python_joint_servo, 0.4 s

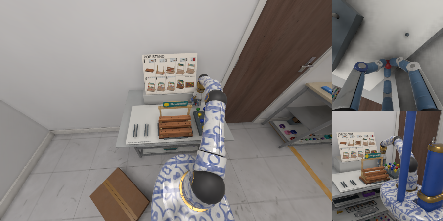R joints 21 67 15 48 -15 67 -19, 672 -165 29, 0 0 -100, 98 17 0, 10, tips 0 -12 145, 12 6 146, -13 7 145. Torso joints 518. Base. Camera 17 146 738, 64 -4 -77, -7 -100 0
arm.servo_j([0.368, 1.173, 0.264, 0.832, -0.261, 1.161, -0.332])
arm.gripper.move(0.010)
arm.move_thumb(0.000, -0.012, 0.145)
arm.move_index(0.012, 0.006, 0.146)
arm.move_middle(-0.013, 0.007, 0.145)
torso.move(0.518)
base.move(0.000, 0.000, 0.000)

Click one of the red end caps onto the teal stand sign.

arm.servo_j([0.367, 1.113, 0.266, 0.905, -0.257, 1.149, -0.315])
arm.gripper.move(0.016)
arm.move_thumb(0.000, 0.010, 0.132)
arm.move_index(-0.017, -0.010, 0.123)
arm.move_middle(0.016, -0.009, 0.123)
